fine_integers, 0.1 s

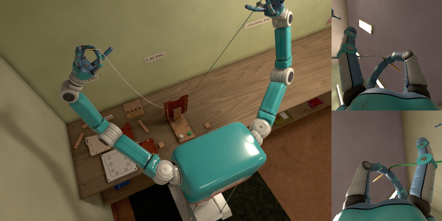R 363 -342 909, 1 71 70, -87 35 -35, 0, tips 0 -6 111, 79 0 120, 0 7 112, -79 0 121. L 370 348 909, 1 -73 69, 86 35 36, 0, tips 0 6 111, 79 0 120, 0 -7 111, -80 0 120. Base. Camera -244 330 1379, 51 -17 -84, -40 -92 -5
36328,-34222,90876,-7156,4190,9878,0,0,-559,11115,7872,0,11991,0,682,11161,-7906,0,12056,37040,34832,90878,7355,4300,-9757,0,0,599,11064,7945,0,11983,0,-673,11085,-7961,0,11982,0,0,0

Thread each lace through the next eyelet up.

36773,-33542,90853,-7295,4274,9863,0,0,-223,10824,7924,0,11988,0,86,10762,-7897,0,12063,37612,34143,90948,7415,4371,-9698,0,0,286,10801,7996,0,11958,0,-176,10705,-7975,0,11981,20,0,0
